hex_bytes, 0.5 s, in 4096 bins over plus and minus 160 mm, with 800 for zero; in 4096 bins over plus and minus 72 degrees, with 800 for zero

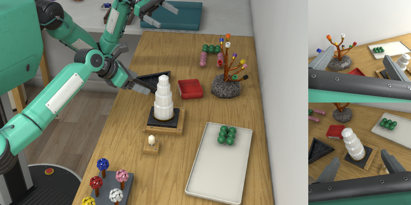R -58 698 1089, 69 63 36, 43 5 -90, 92. L 41 607 1416, 79 27 -55, -60 12 -79, 110. Camera 924, -1 58 81, 100 1 0

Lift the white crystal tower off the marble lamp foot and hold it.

919659AB276776E829308800800800800800800000
